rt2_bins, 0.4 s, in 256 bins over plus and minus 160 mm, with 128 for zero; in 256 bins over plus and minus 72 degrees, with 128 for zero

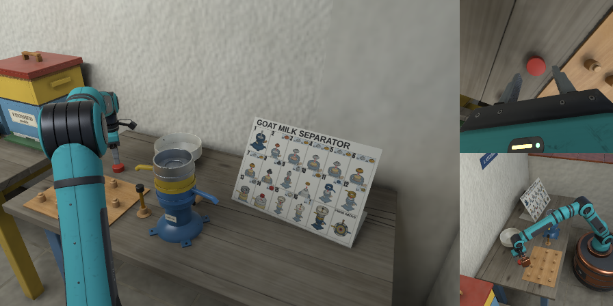R 743 540 55, 0 0 -100, -72 -69 0, 62. Camera -104 -331 724, 79 35 -50, 41 -91 0

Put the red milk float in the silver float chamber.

0 128 129 104 128 128 128 111
